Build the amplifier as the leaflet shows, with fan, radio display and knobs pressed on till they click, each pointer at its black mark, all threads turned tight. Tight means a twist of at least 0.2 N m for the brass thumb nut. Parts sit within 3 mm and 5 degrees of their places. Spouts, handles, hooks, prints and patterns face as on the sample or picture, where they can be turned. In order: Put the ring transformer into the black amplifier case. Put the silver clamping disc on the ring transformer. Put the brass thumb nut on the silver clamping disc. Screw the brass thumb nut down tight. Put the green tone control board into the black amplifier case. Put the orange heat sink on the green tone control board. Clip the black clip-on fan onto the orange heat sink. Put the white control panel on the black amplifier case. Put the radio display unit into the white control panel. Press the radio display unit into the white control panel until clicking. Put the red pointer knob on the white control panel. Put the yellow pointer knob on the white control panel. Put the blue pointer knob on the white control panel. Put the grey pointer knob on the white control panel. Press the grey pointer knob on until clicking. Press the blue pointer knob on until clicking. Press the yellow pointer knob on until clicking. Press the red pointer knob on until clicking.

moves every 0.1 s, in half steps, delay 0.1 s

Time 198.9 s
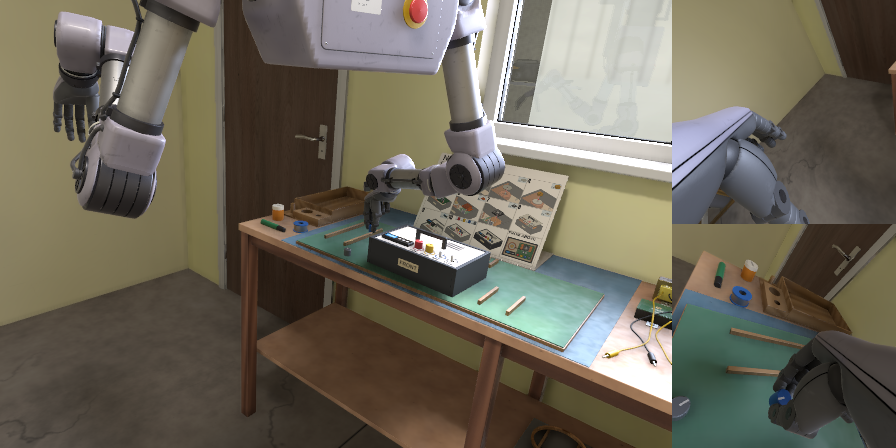C518 R533611582499600499483501599013t515531624i522559625m505560625r488542556l472540551e571544486 L377542491500600500556500417096t515512623i526395624m505394625r484394622l460398603e424543415

R493536507500568498500
R493552505500558498500
R496550503500534498500
R498538502500514498500
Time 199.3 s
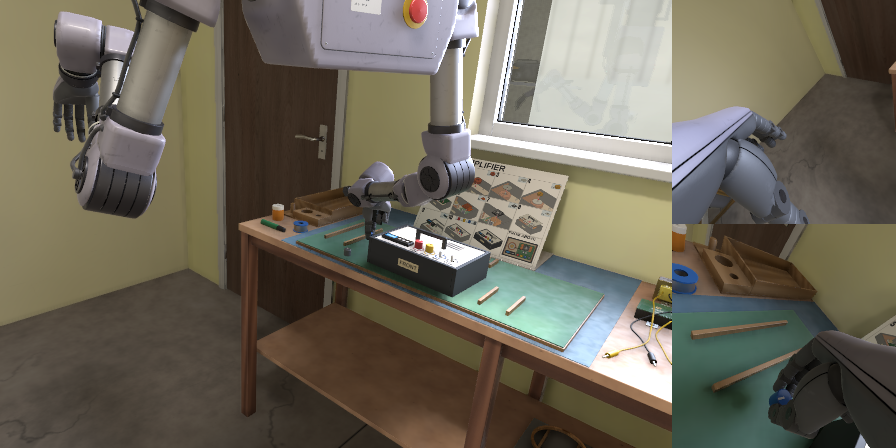C518 R532619583499600500522500598013t515531624i522559625m505560625r488542556l472540551e558547487 L377542491500600500556500417096t515512623i526395624m505394625r484394622l460398603e424543415

R500522500500504498500
R500514500
R500510498
R500508500
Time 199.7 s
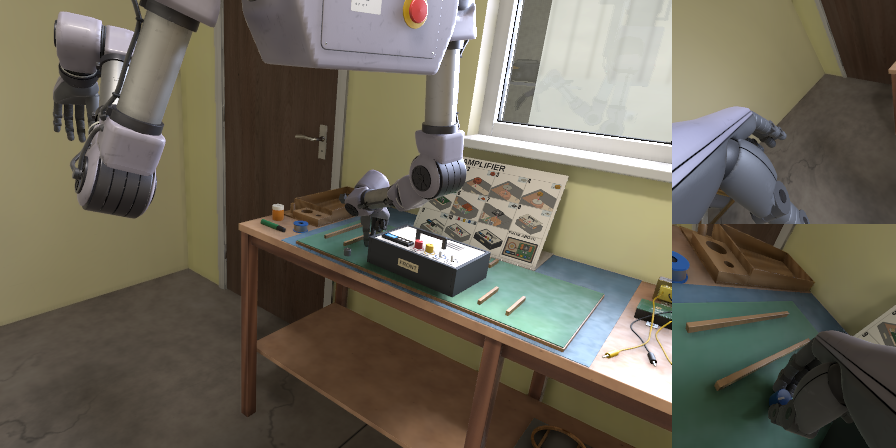C518 R532623583500600500524500597013t515531624i522559625m505560625r488542556l472540551e556547488 L377542491500600500556500417096t515512623i526395624m505394625r484394622l460398603e423543415

R500506500
hold
hold
Rt501510497i500495498m500496498
Rt500503499i500498499m500498499
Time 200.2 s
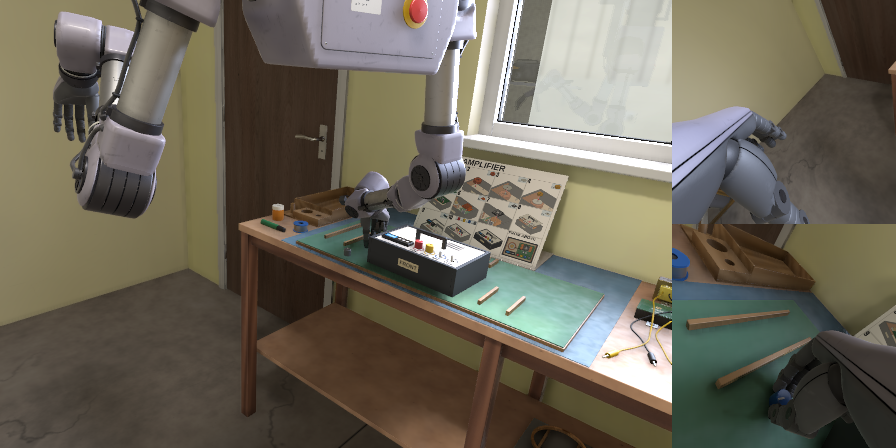C518 R532624583500600500524500597013t515531624i522559625m505560625r488542556l472540551e556547488 L377542491500600500556500417096t515512623i526395624m505394625r484394622l460398603e423543415

Rt500499500i500501500m500501500
hold
Ri500501500m500501500
Rt500499500i500501500m500501500
Rt500497500i500503500m500503500
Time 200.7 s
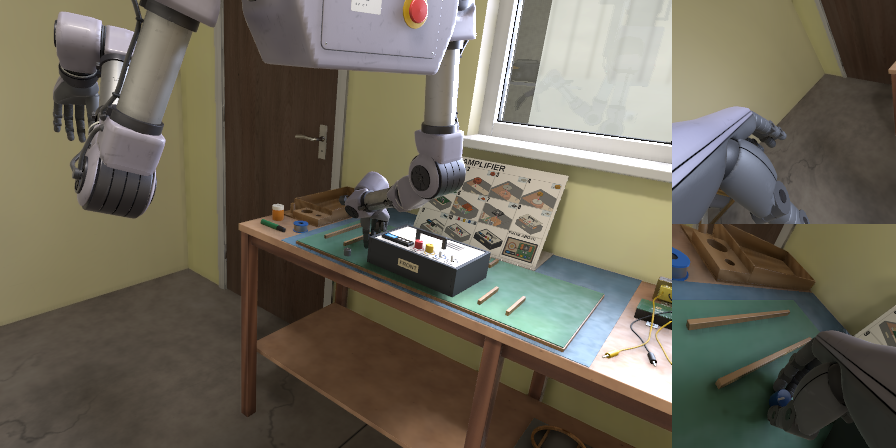C518 R532624583500600500524500597017t515529624i522561625m505561625r488542556l472540551e556547488 L377542491500600500556500417096t515512623i526395624m505394625r484394622l460398603e423543415

Rt500493500i501509500m500509500r500499503l500499502
Rm500508500r500499505l500499504
Rt500498500m500504500r500498506l501498505
R500500500500496500500i500501500r500499505l500499505
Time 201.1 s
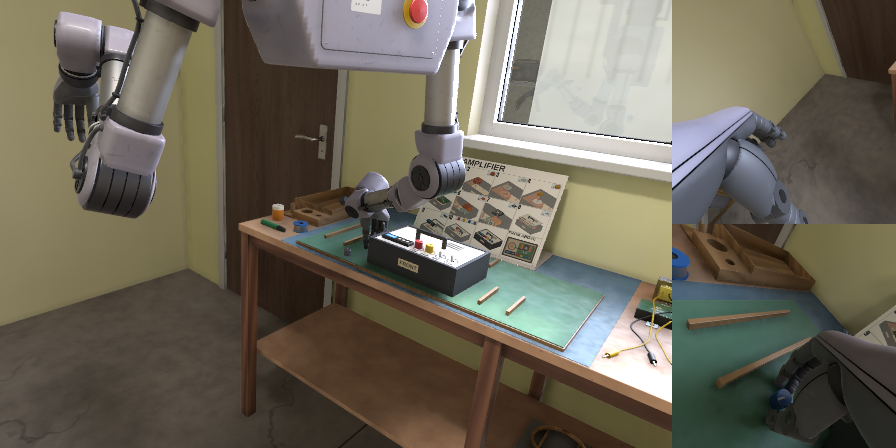C518 R532624583500600500524500597031t515523624i522569625m505570625r488541560l473539554e556547488 L377542491500600500556500417096t515512623i526395624m505394625r484394622l460398603e423543415

R500500500500482500500r500499504l500499504
R500500500500464500500r500500503l500500503
R500500500500450500500
R500500498500440500500
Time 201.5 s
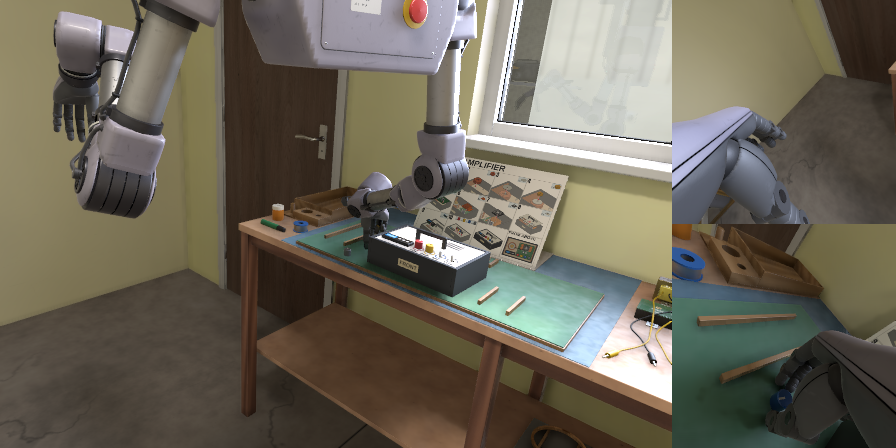C518 R532624583500600500506500600030t515524624i522569625m505569625r489540565l473537559e560547488 L377542491500600500556500417096t515512623i526395624m505394625r484394622l460398603e423543415

R500498500500432500500
R502498498500424500500
R502498500500420502500
R500498500500418502500
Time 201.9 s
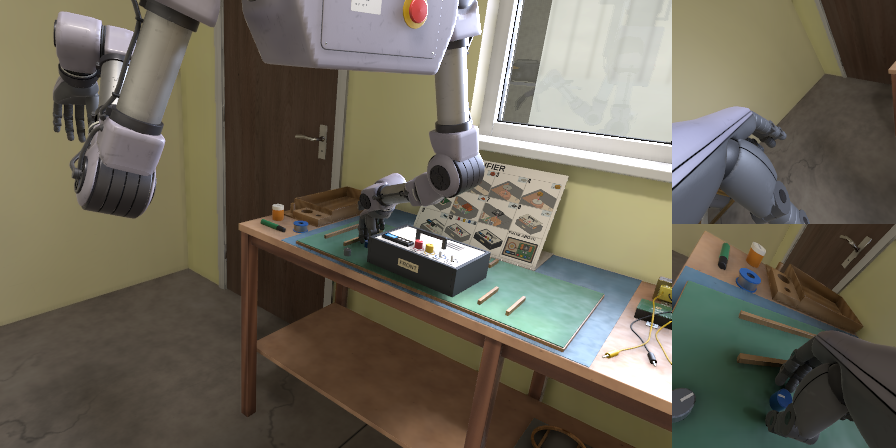C518 R532624583501600500458500591030t515524624i522569625m505569625r489540566l473538559e569544492 L377542491500600500556500417096t515512623i526395624m505394625r484394622l460398603e423543415

R500498500500414500500
R500498500498412500500
R500498500498410502500
R500498500498412502500
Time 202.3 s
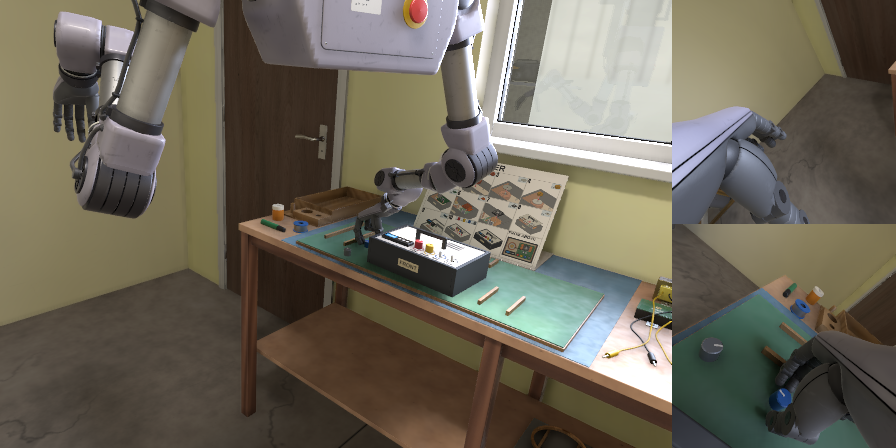C518 R532624582501600500414501550030t515524624i522569625m505569625r489540566l473538559e576540505 L377542491500600500556500417096t515512623i526395624m505394625r484394622l460398603e423543415

R500498500498418502500
R500500500498422500500
R502498500498428500500
R502500498498432500500
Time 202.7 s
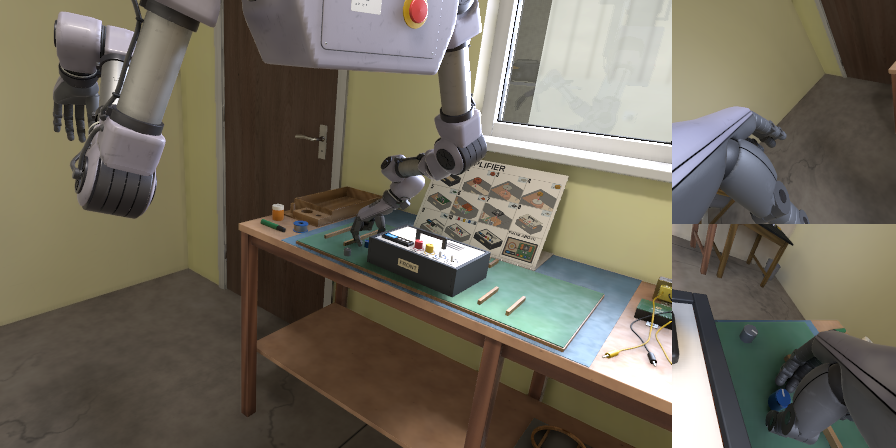C518 R532624583500600501400500495030t515524624i522569625m505569625r489540566l473538559e569537519 L377542491500600500556500417096t515512623i526395624m505394625r484394622l460398603e424543415

R502500498498442500500
R500500500496452499500
R500498500498472498500
R498498500498490498500
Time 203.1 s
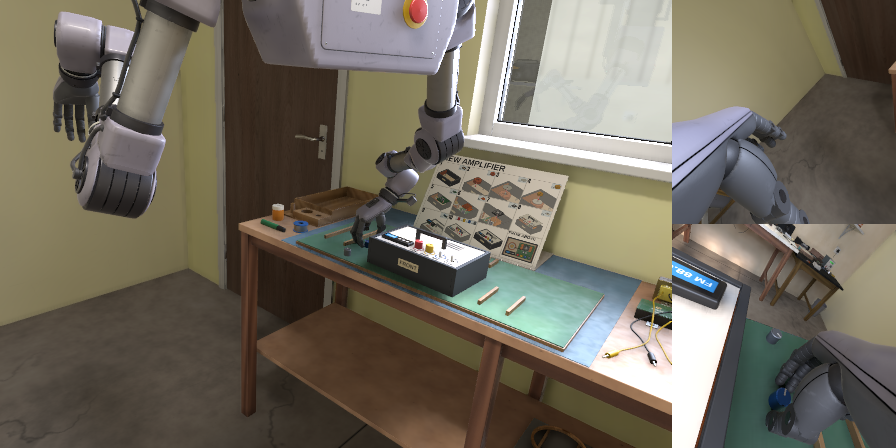C518 R532624583499600500409500458030t515524624i522569625m505569625r489540566l473538559e560534528 L377542491500600500556500417096t515512623i526395624m505394625r484394622l460398603e424543415

hold
hold
R500500502500500500500
hold
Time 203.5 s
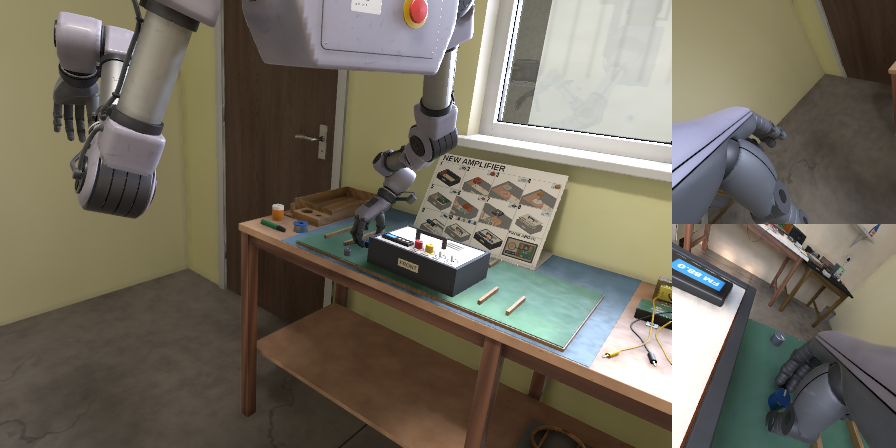C518 R532623583500600500410500456030t515524624i522569625m505569625r489540566l473538559e560534528 L377542491500600500556500417096t515512623i526395624m505394625r484394622l460398603e423543415

Rt500503500i500497500m500496500
Rt500505500i500495500m500495500
Ri500495500m500495500
Rt500504500i500495500m500495500
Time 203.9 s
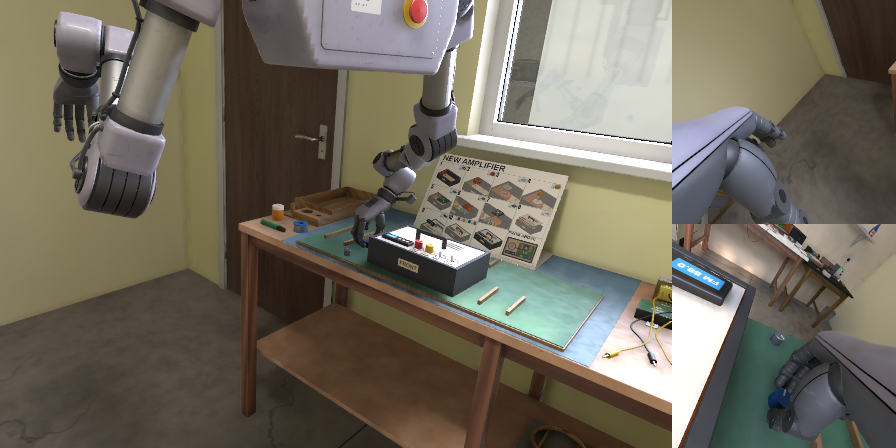C518 R532624583500600500410500456022t515528624i522565625m505565625r489540566l473538559e560534528 L377542491500600500556500417096t515512623i526395624m505394625r484394622l460398603e423543415

Rt500504500i500495500m500495500
Rt500504500i500495500m500495500
Rt500499500i500499500m500494500
Rt501503499i500498499m500498499
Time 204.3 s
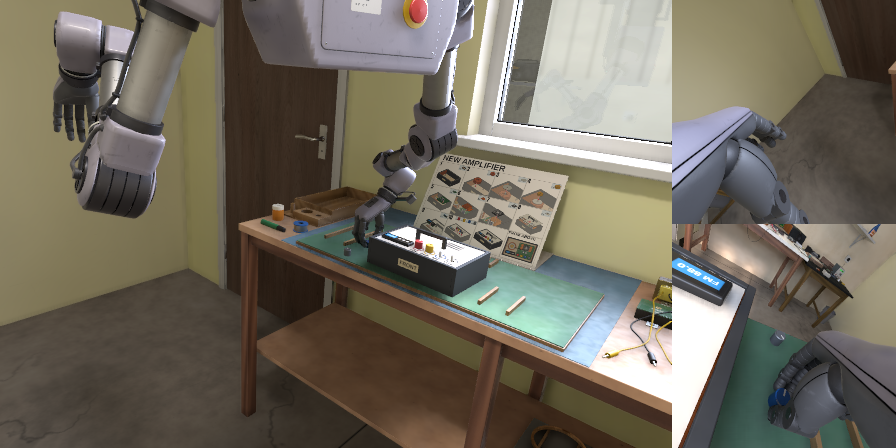C518 R532623583500600500410500456016t514529625i522561626m505559626r489540566l473538559e560534528 L377542491500600500556500417096t515512623i526395624m505394625r484394622l460398603e423543415

Rt501509498i500496499m500498498r500500498l500500499
Rt501512497i500496499m500498498r500500497l500500497
R500492500r500500497
R500478500i500494498m500495498r500500497l500500498
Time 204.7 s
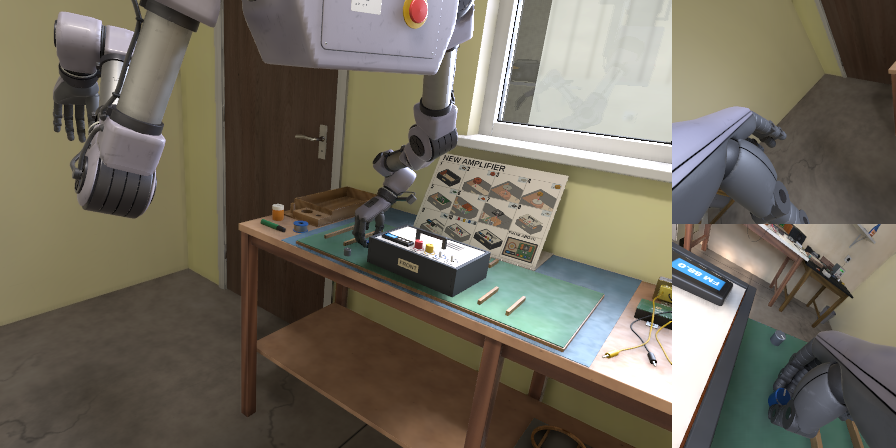C518 R532623583500600500410500456014t515531624i522561626m505560625r489540563l473538557e560534528 L377542491500600500556500417096t515512623i526395624m505394625r484394622l460398603e423543415

R502454500r500500497l500500498
R502424500r500500497l500500498
R506404499500508500500t501511497r500501497l500500498
R511398491500522500500t501512497i499493498m500494498r500501497l500501498
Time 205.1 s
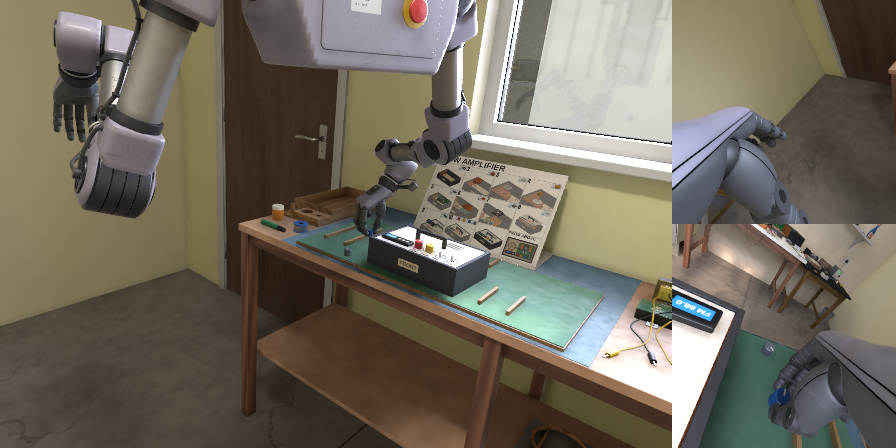C518 R533609583501600500409501458014t515531624i522560625m505560625r489541559l473538555e572534523 L377542491500600500556500417096t515512623i526395624m505394625r484394622l460398603e423543415

R520412483500540500500t502513497l500501498
R530436472500560502500r500501498l500501498
R537464466500574502500t502513496m500494497l500501498
R539484463500582502500
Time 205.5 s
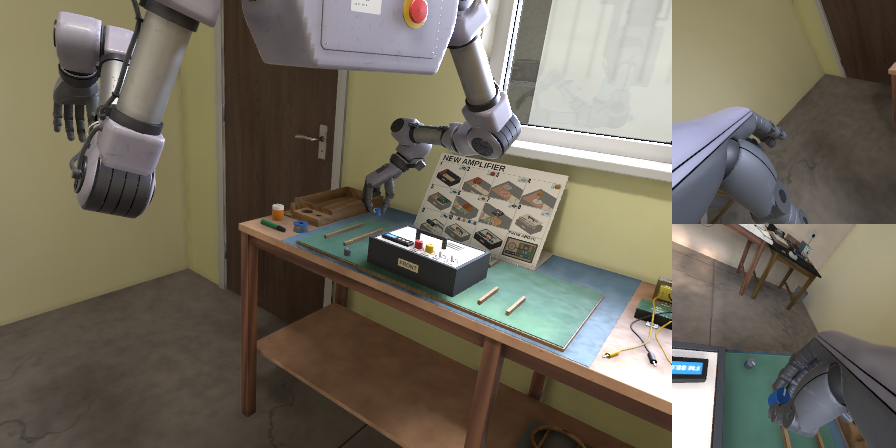C518 R539595578502600500400502495013t515531624i522561626m505559625r488542556l473539552e597524513 L377542491500600500556500417096t515512623i526395624m505394625r484394622l460398603e423543415

R539496465500584502500
R537500465500582502500
R539500465502582502500
R537500465502582502500
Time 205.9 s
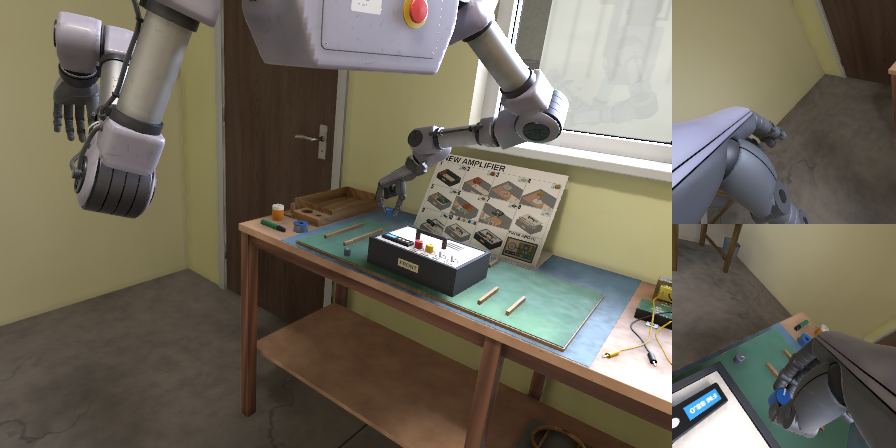C518 R546594570501600499414501551013t515532624i522561626m505559625r488542556l472539551e612514499 L377542491500600500556500417096t515512623i526395624m505394625r484394622l460398603e423543415

R539500465502582502500
R539502465502584500500
R541502465502582498500
R539502465502582498500
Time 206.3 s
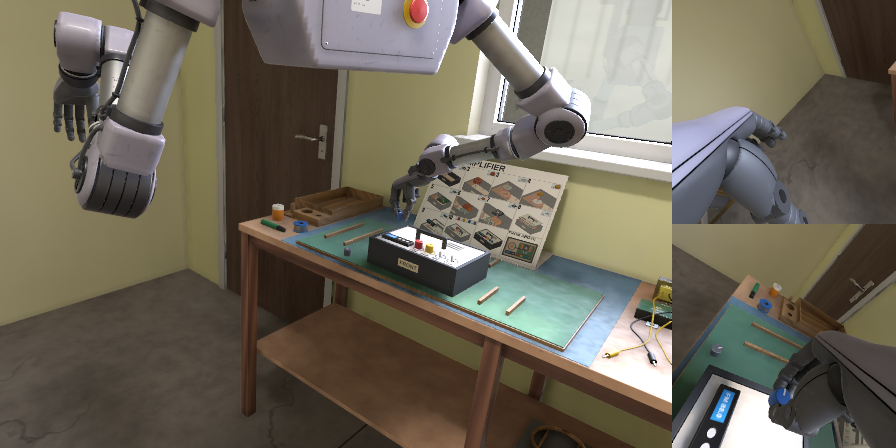C518 R554594563500600499457501590013t515532624i522561626m505559625r488542556l472539551e613516482 L377542491500600500556500417096t515512623i526395624m505394625r484394622l460398603e423543415

R541502465502582498500
R541502465500584500500
R541502467500582500500
R541502467500584498500
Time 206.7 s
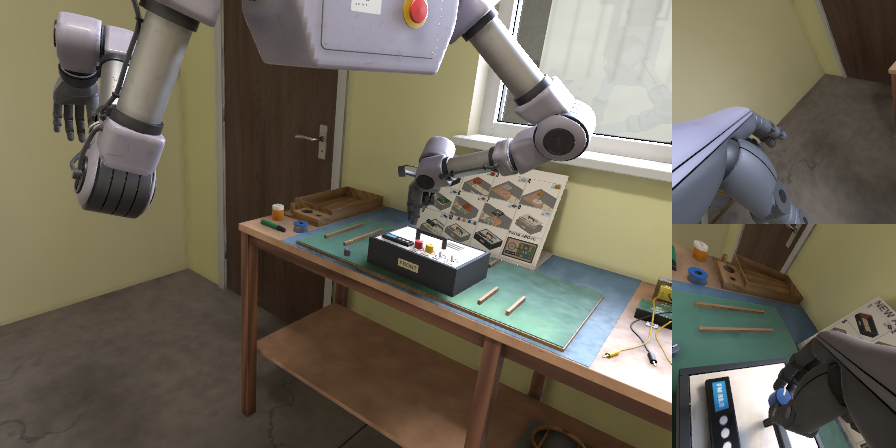C518 R562594556499600500514500599013t515532624i522561626m505559625r488542556l472539551e607521469 L377542491500600500556500417096t515512623i526395624m505394625r484394622l460398603e423543415

R541502465500582498500
R539502465500580498500
R534502470498568498500
R523502479498548498500
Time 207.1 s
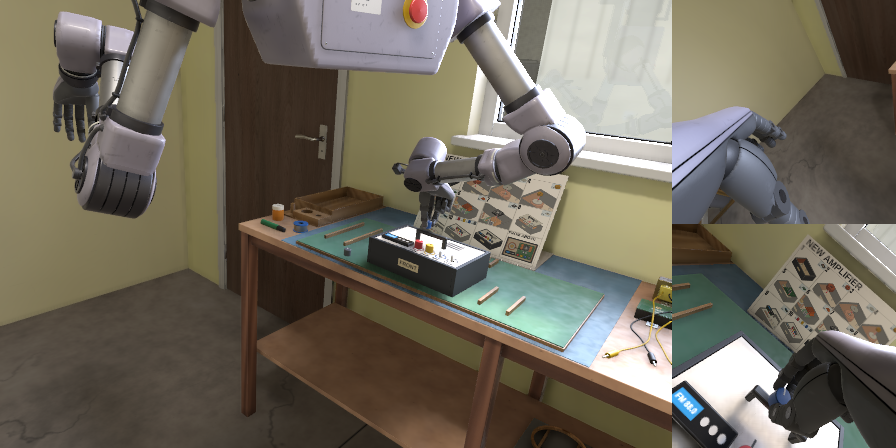C518 R570594549499600501563500578013t515532624i522561626m505559625r488542556l472539551e599526462 L377542491500600500556500417096t515512623i526395624m505394625r484394622l460398603e424543415

R514502488498530498500
R507502495
hold
hold
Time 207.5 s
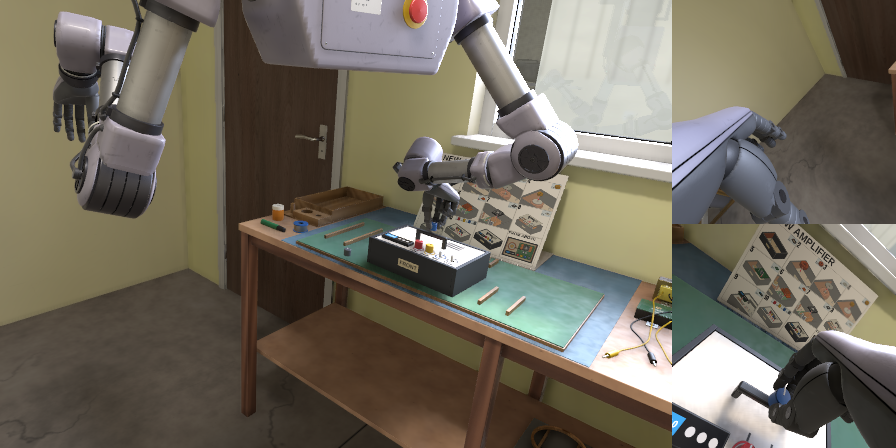C518 R572594547500600500573500569013t515532624i522561626m505559625r488542556l472539551e597528462 L377542491500600500556500417096t515512623i526395624m505394625r484394622l460398603e423543415

hold
B496502500
B485507500
B471514501
B461520502
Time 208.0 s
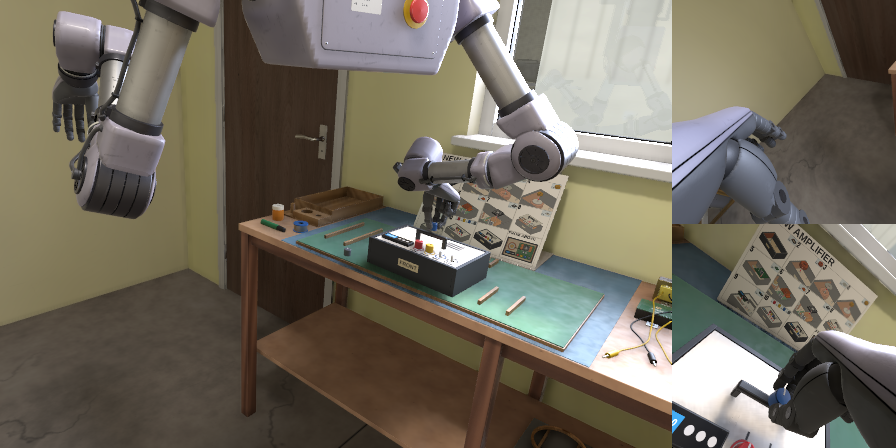C518 R572594544500600500573500569013t515532624i522561626m505559625r488542556l472539551e598528456 L377542487500600500556500417096t515512623i526395624m505394625r484394622l460398603e424543409

B460520502
B467517501
B482509501
hold
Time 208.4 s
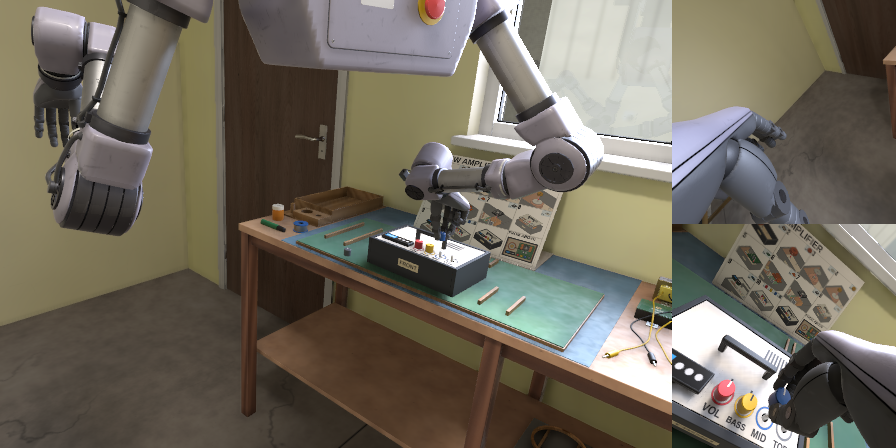C518 R574594526500600500572500569013t515532624i522561626m505559625r488542556l472539551e599528442 L379543469500600500556500417096t515512623i526395624m505394625r484394622l460398603e426543394

hold
hold
Ri499492497m500495498r500501499l500501499
hold
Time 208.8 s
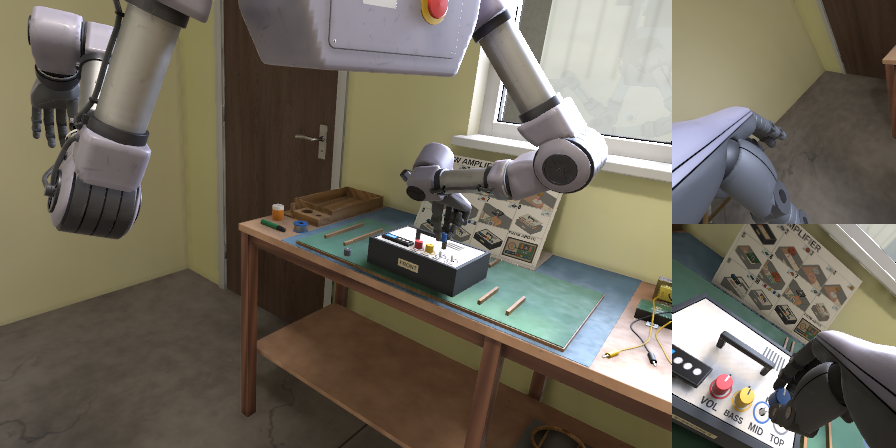C518 R574594527500600500572500569013t515532624i522561626m505559625r488542556l472539551e599528442 L379542469500600500557500417096t515512623i526395624m505394625r484394622l460398603e426543394

hold
R500508498500504500500
R499516496502508500500
R499520496502512500500
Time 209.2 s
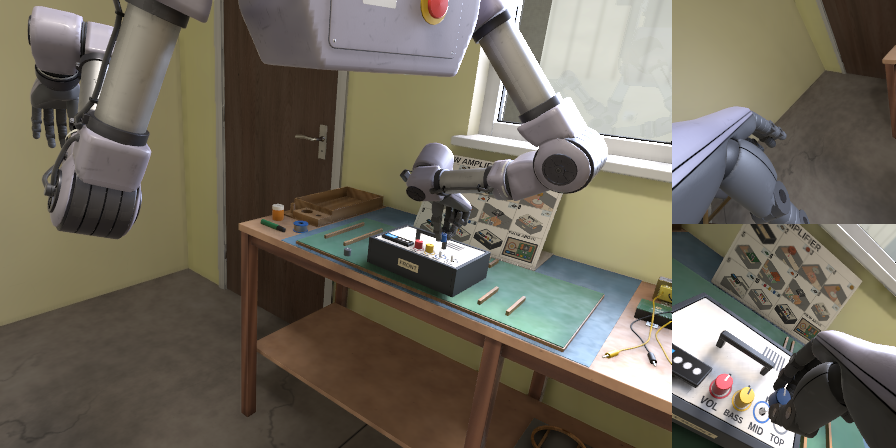C518 R574595527500600500573500568013t515531624i522560625m505559625r488543555l472540550e598529442 L379542469500600500557500418096t515512623i526395624m505394625r484394622l460398603e426543394

R499518496502512500500
R500512498
hold
hold
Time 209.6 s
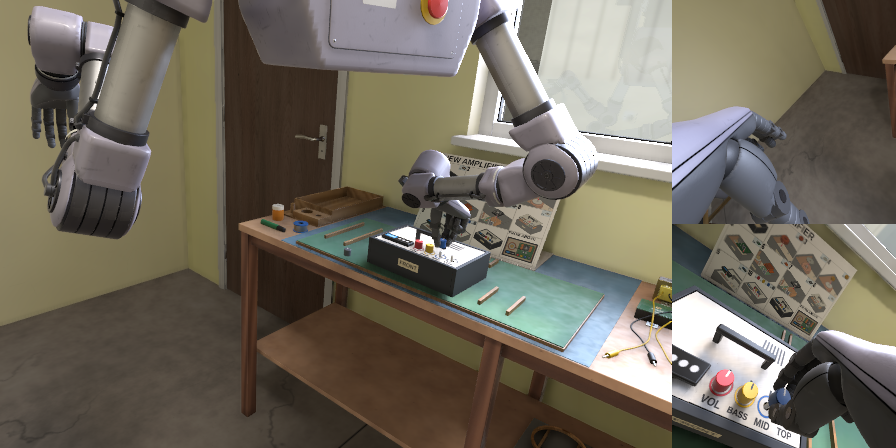C518 R574598526500600501577499563013t515531624i522560625m505559625r488543555l472540550e595531441 L379542469500600500557500418096t515512623i526395624m505394625r484394622l460398603e426543394

hold
R500506500500502500500
R500514500500506500500
R500518502
R500516502
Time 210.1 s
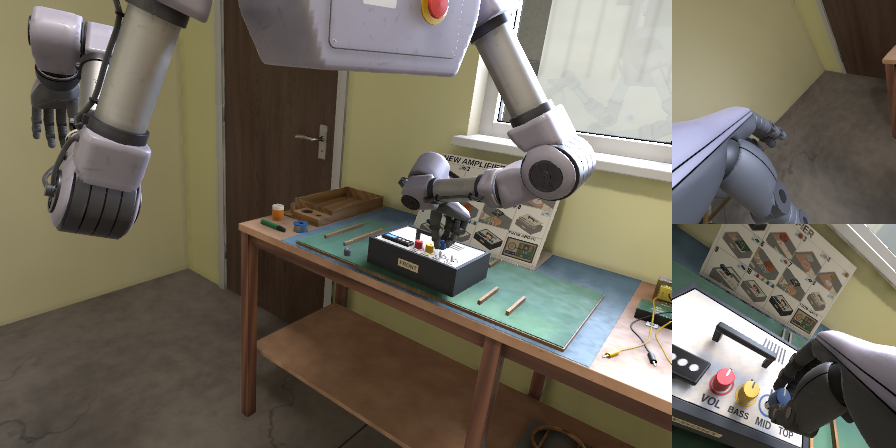C518 R574600526500600501579500561013t515531624i522560625m505559625r488543555l472540550e593532441 L379542469500600500557500418096t515512623i526395624m505394625r484394622l460398603e426543394

R502516500
R500516498
R500520498500500500500
R500522498
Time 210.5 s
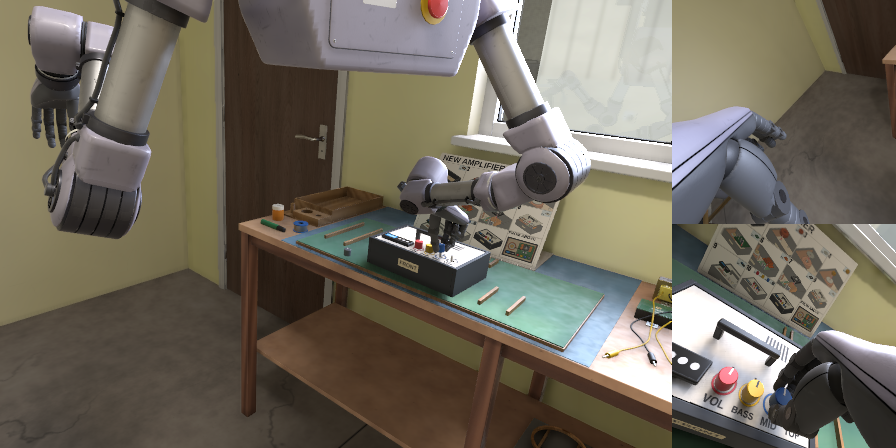C518 R574603526500600501579499561013t514531624i522560625m505559625r488543555l472540550e592533441 L379542469500600500557500417096t515512623i526395624m505394625r484394622l460398603e426543394

hold
R500502500
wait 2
Rt501507498i500496499m500498499
Rt500501500i500499500m500499500
Rt500499500i500501500m500501500
hold
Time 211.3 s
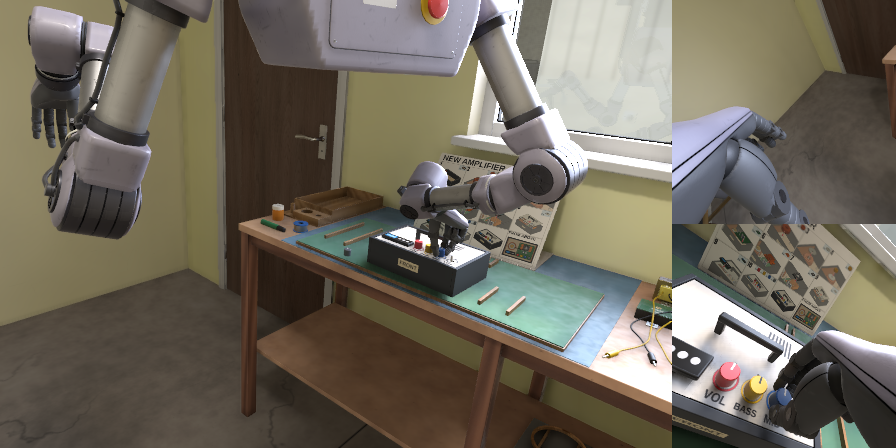C518 R574605527500600502579499561016t514530624i522561625m505560625r488543555l472540550e591533441 L379542469500600500557500418096t515512623i526395624m505394625r484394622l460398603e426543394

Rt500499500i500501500m500501500
Ri500501500m500502500
Rt500495500i501506500m500506500r500500501
Rt501494500i501509500m500510500r500498505l500499504
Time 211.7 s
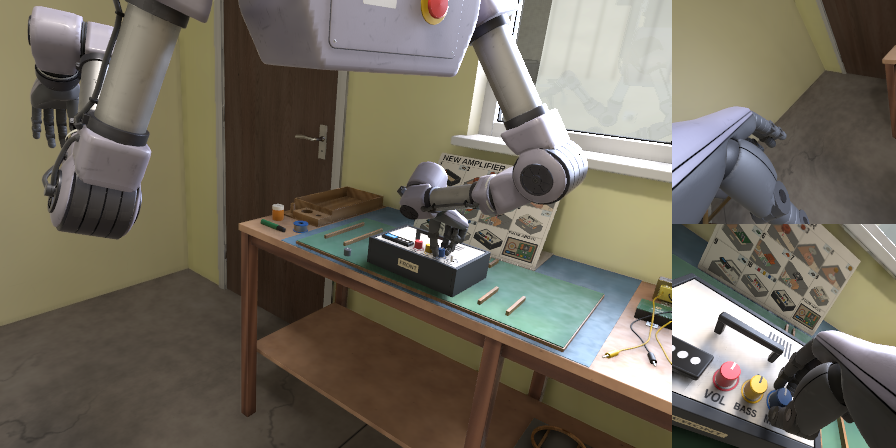C518 R574605526500600502579499561020t514528624i522563625m505563625r488543556l472540550e591533441 L379542469500600500557500418096t515512623i526395624m505394625r484394622l460398603e426543394

Rt501496500i501506500m500507500r500499505l500499505
Rt501499500m500503500r500499505l500499505
Rr500499505l500499504
Rr500499505l500499504
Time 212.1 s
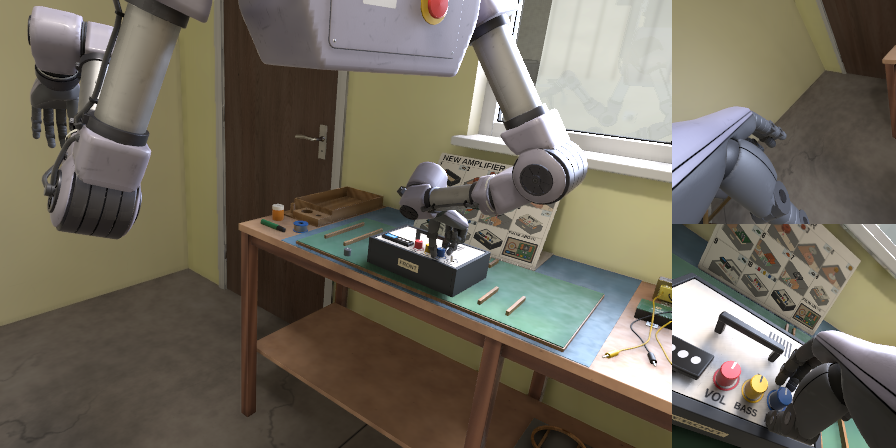C518 R574605526500600502579499561031t515524624i522569625m505570625r489541562l473539556e591533441 L379542469500600500557500418096t515512623i526395624m505394625r484394622l460398603e426543394

R500496500r500499503l500499503
R500492500
R500488500r500500501
R500486500
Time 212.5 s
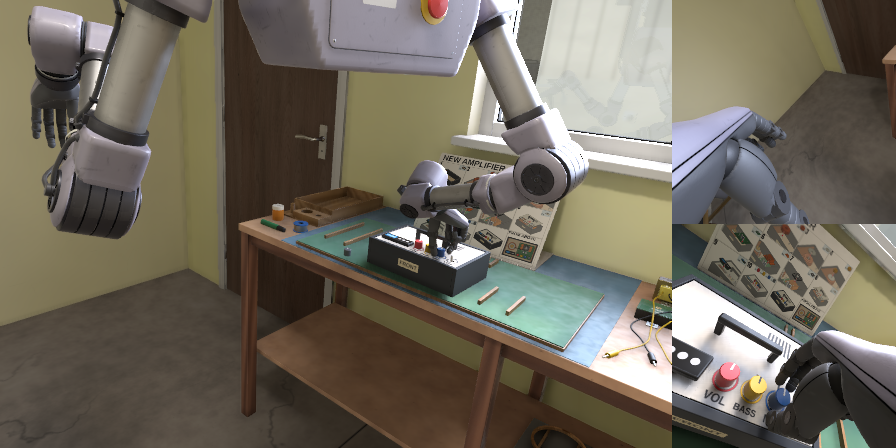C518 R574603526500600501579499561030t515524624i522569625m505570625r489540566l473538559e592533441 L379542469500600500557500418096t515512623i526395624m505394625r484394622l460398603e426543394

R496482503
R491478507500496500500
R471478518500490500500
R447480535500482500500
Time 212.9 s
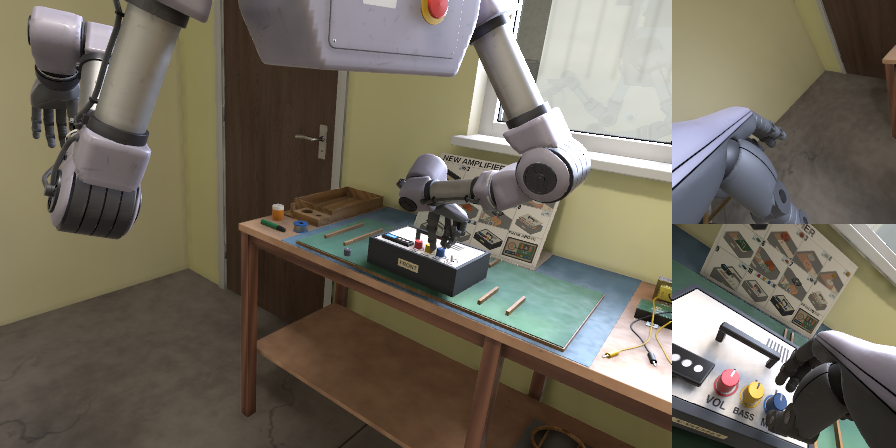C518 R571599528500600501577499564030t515524624i522569625m505570625r489540566l473538559e592533442 L379542469500600500557500417096t515512623i526395624m505394625r484394622l460398603e426543394

R419486552500476500500
R405492562500470500500
R398498567498466500500
R396500569498466500500
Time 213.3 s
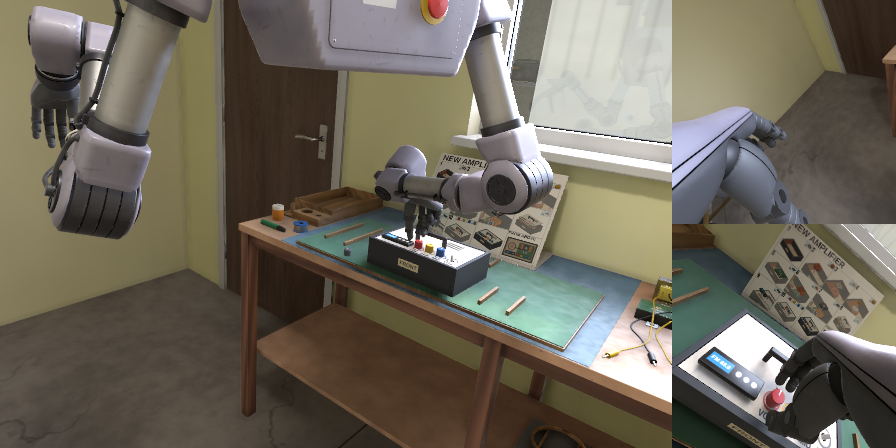C518 R553597540500600501563500578030t515524624i522569625m505570625r489540566l473538559e576542448 L379542469500600500557500418096t515512623i526395624m505394625r484394622l460398603e426543394

R394500569500466500500
R396500567500466500500
R396504569500466500500
R400512568500468500500
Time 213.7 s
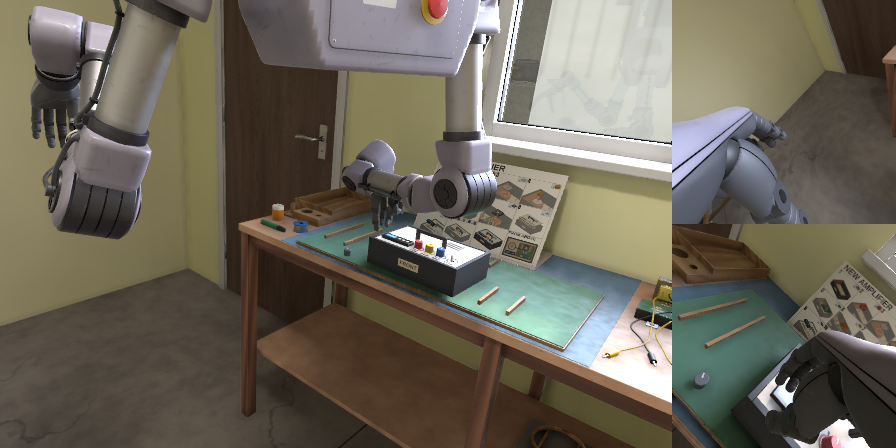C518 R532598554500600500542500591030t515524624i522569625m505570625r489540566l473538559e557547458 L379542469500600500557500418096t515512623i526395624m505394625r484394622l460398603e427543394

R410530559500472502500
R432552543500478502500
R460562525502486502500
R485552510
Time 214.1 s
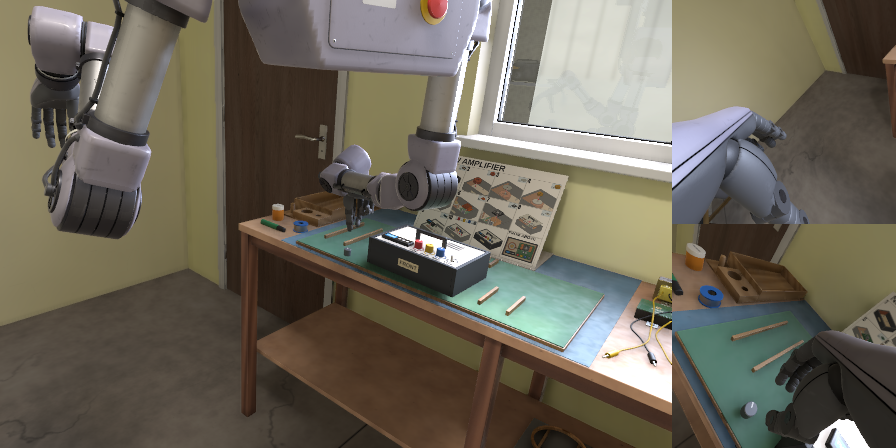C518 R516607564500600500527500596030t515524624i522569625m505570625r489540566l473538559e545548467 L379542469500600500557500418096t515512623i526395624m505394625r484394622l460398603e426543394

R498532502
R500516498500500500500
hold
hold
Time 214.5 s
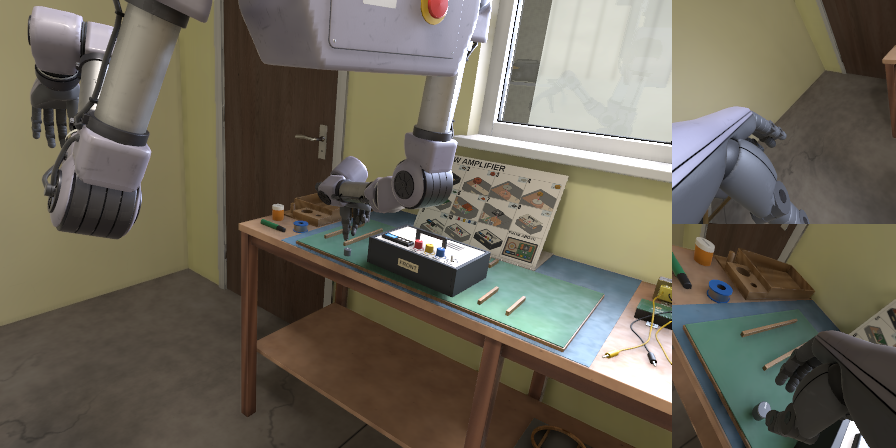C518 R516611564500600500526500597030t515524624i522569625m505570625r489540566l473538559e545548468 L379542469500600500557500418096t515512623i526395624m505394625r484394622l460398603e426543394

R502500500
R502504500500498500500
R502510500500494500500
R500522498500488500500
R500536500500478500500
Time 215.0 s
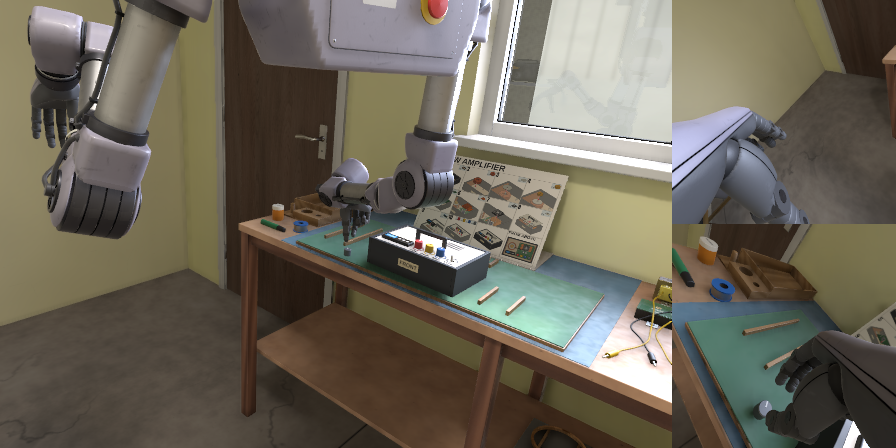C518 R516613564500600500522500598030t515524624i522569625m505570625r489540566l473538559e545548468 L379542469500600500557500418096t515512623i526395624m505394625r484394622l460398603e426543394

R502544500500476500500
R502540500500484500500
R500534500500490500500
R498526500
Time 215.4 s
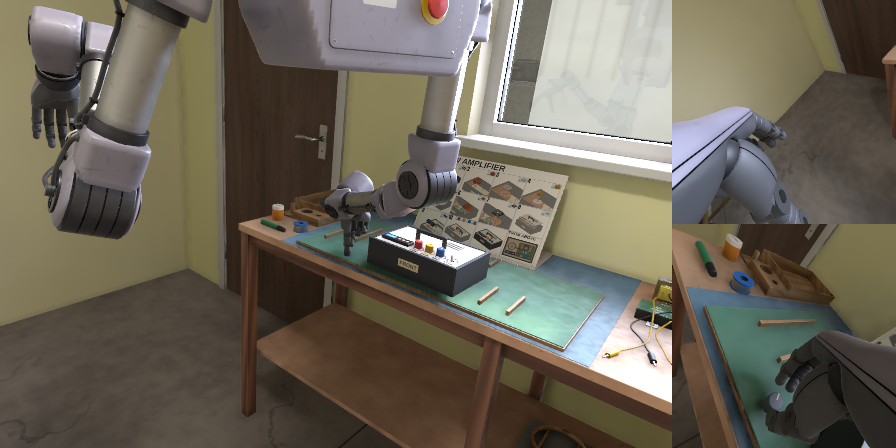C518 R516621564500600500509500600030t515524624i522569625m505570625r489540566l473538559e547548470 L379542469500600500557500418096t515512623i526395624m505394625r484394622l460398603e426543394

R500514500
R500506500
hold
hold
hold
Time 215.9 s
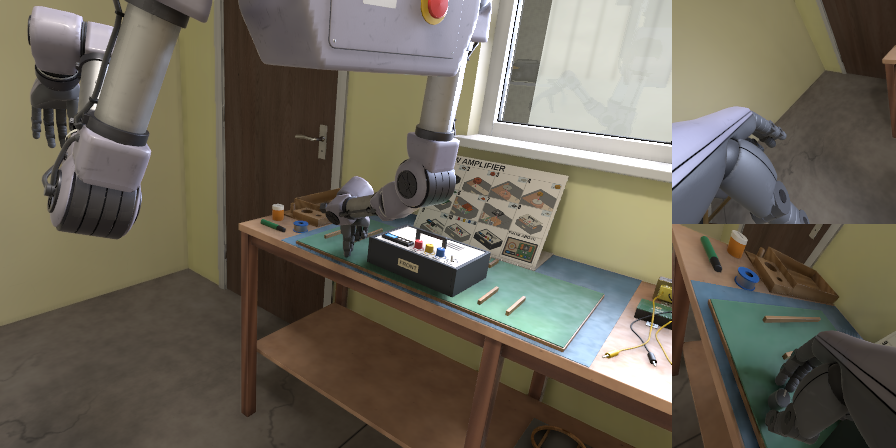C518 R516623564500600500509500600030t515524624i522569625m505570625r489540566l473538559e546548470 L379542469500600500557500418096t515512623i526395624m505394625r484394622l460398603e426543394

hold
hold
R498500500
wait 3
Rt500503500i500497500m500497500
Rt500505500i500496500m500495500
Ri500496500m500495500
Rt500504500i500495500m500495500
Rt500504500i500496500m500495500
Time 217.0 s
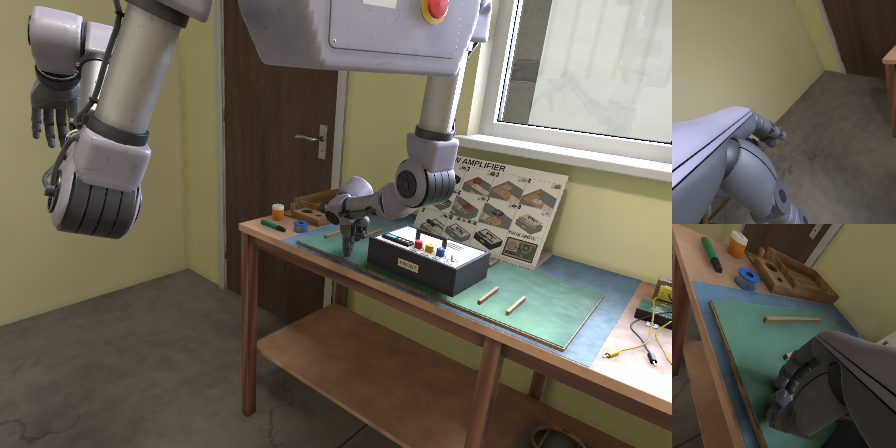C518 R516623564500600500509500600021t515529624i522565625m505565625r489540566l473538559e546548470 L379542469500600500557500418096t515512623i526395624m505394625r484394622l460398603e426543394

Rt500504500i500495500m500495500
Rt500499500i500495500m500499500
Ri500495500m500501500
Rt500505499i500499500m500498499
